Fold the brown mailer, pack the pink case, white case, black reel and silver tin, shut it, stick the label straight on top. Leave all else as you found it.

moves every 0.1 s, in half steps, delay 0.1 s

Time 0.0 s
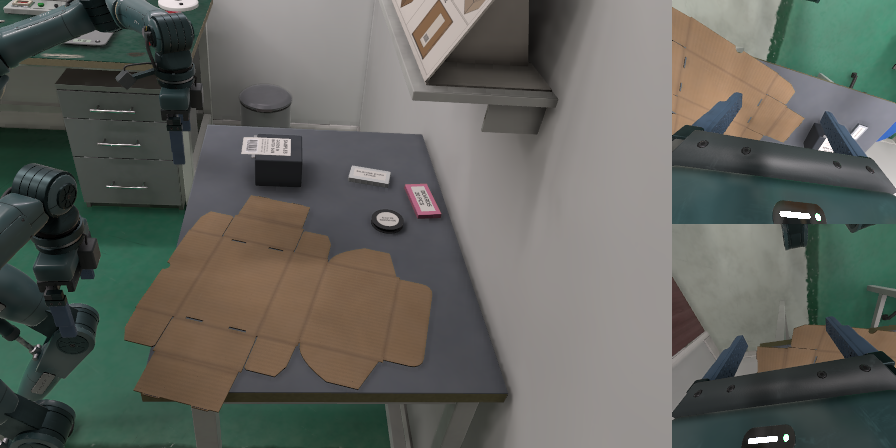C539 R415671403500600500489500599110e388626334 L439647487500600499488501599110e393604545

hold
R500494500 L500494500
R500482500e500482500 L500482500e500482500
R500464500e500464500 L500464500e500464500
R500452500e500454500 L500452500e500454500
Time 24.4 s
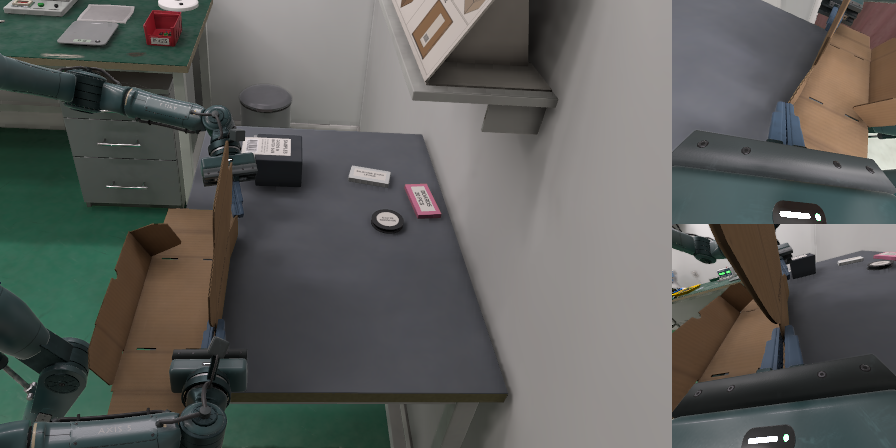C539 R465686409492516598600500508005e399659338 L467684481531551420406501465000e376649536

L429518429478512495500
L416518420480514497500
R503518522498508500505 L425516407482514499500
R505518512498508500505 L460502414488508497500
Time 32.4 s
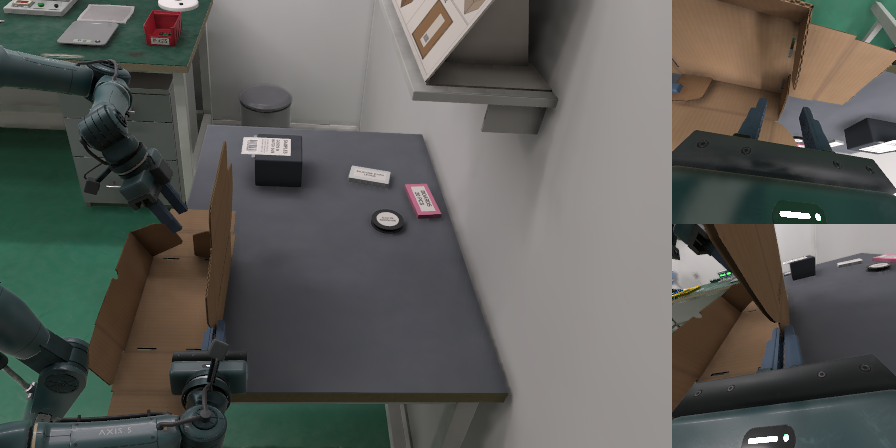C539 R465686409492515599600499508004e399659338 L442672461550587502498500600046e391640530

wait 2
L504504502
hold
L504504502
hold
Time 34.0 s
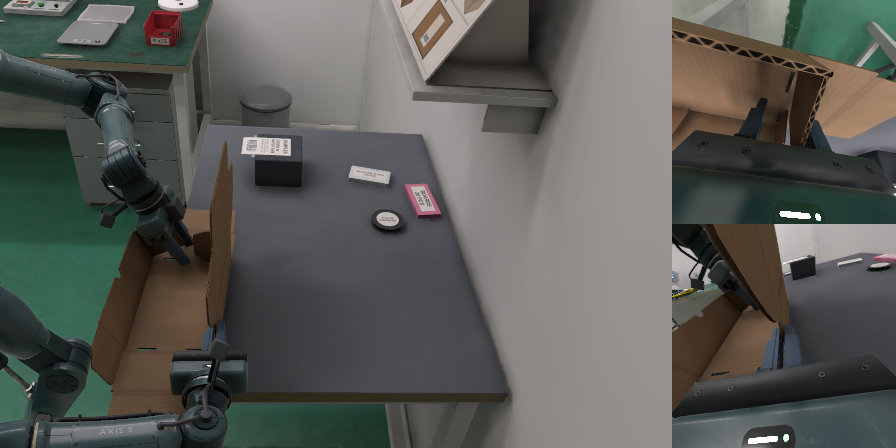C539 R465686409492515599600500508005e400659339 L445693461542591502495500600041e389646527

L524516501
L512514501500500498495
L504514502
L504514504500500500495
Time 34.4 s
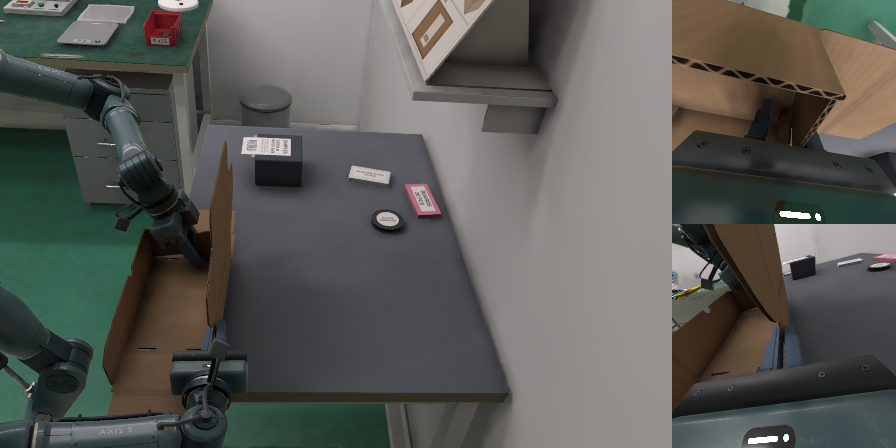C539 R465686409492515599600499508005e400659339 L449695461541591502496500600031e391646525

hold
L502514502500500500495
hold
L502514502500500500495
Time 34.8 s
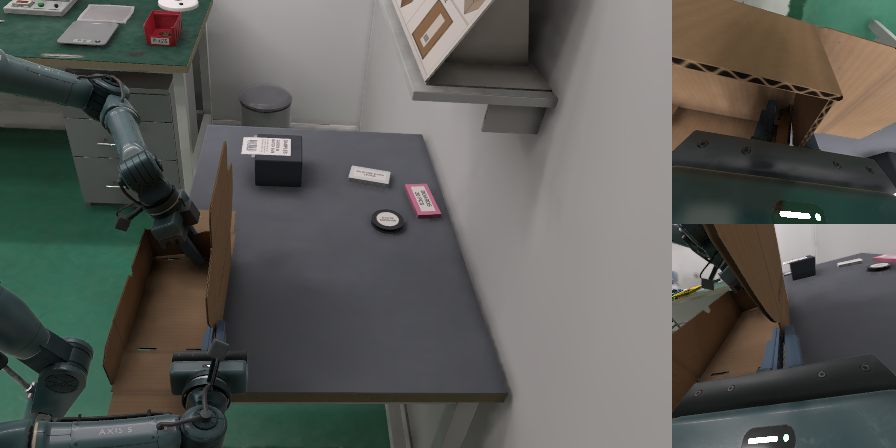C539 R465686409492515599600499508005e400659339 L450695461541591502496500600022e391646526

hold
L500514502500500500495
hold
L500514502500500500496
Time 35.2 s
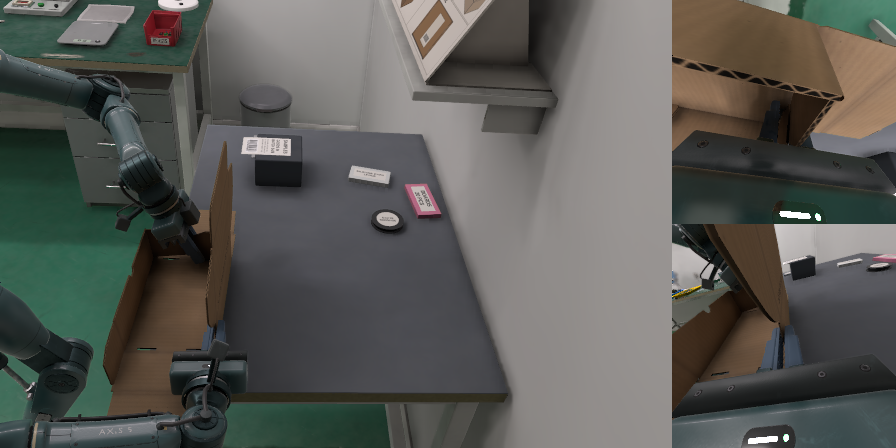C539 R465686409492515599600500508005e400659339 L450695461541591502496500600013e391646525

hold
L500514502500500500497
hold
L500514502500500502497
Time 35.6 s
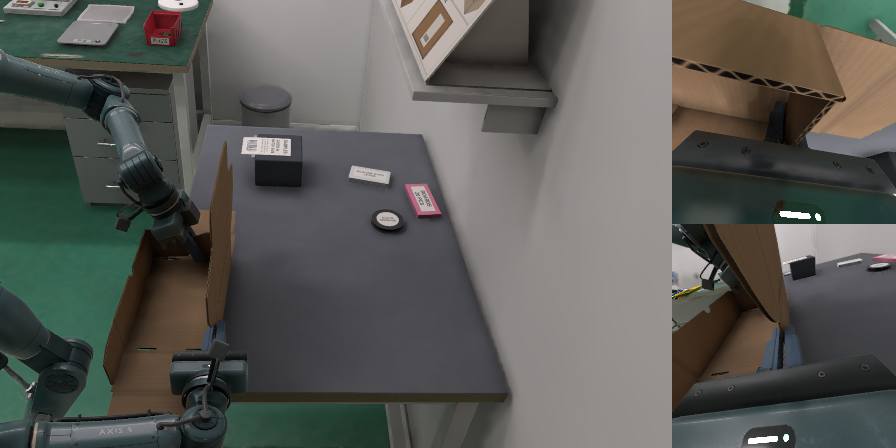C539 R465686409492515599600500508005e400659339 L450695461542591502495500600003e391646525

hold
hold
L500516502500502502505
hold
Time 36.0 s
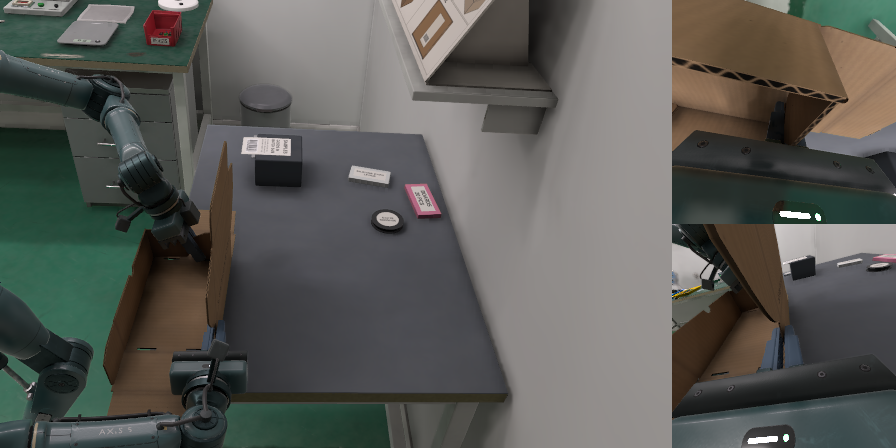C539 R465686409492515599600500508005e400659339 L450695461542591502495500600002e391646525

hold
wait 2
R498516504 L500520502
R496510504494500500515 L498524502
R494508504
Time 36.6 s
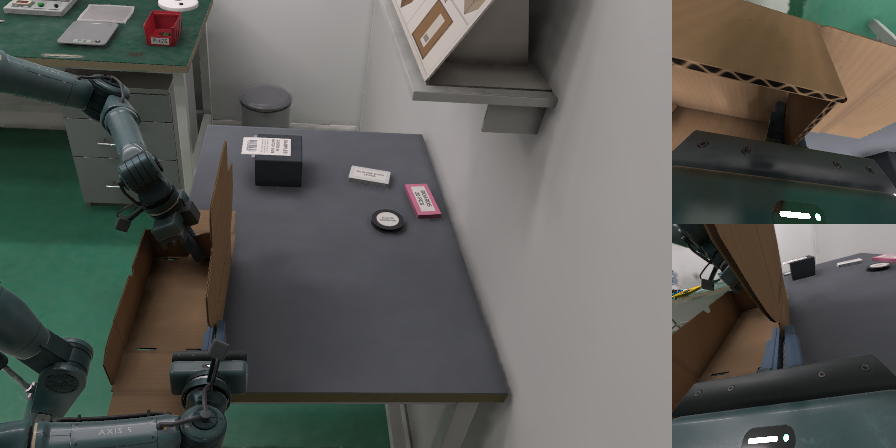C539 R465686409493515599600500507005e400659339 L450695461542591502495500600003e391646525

R490508502494498500526
R493500488496500500500
R492498468498500502506
R493498436
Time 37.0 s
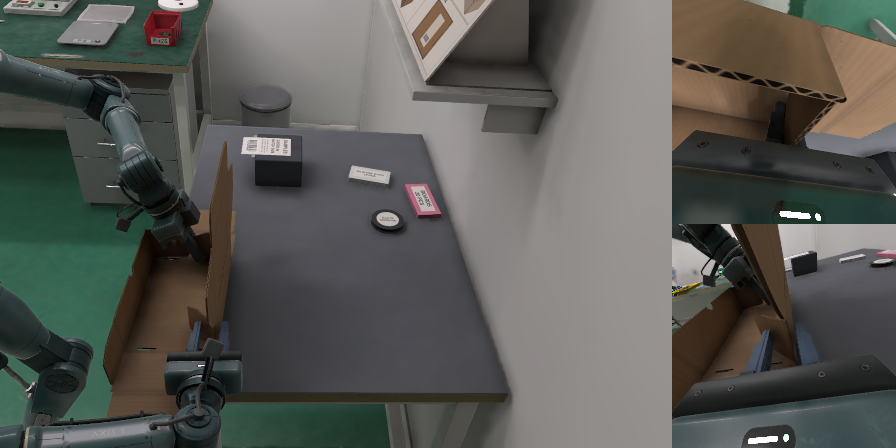C539 R463687407492517598600500508031e398660336 L450695461542591502495500600003e391646525

R488500416496502500495
R473498437482508501500
R457496474468512504495
R444498497458516506500
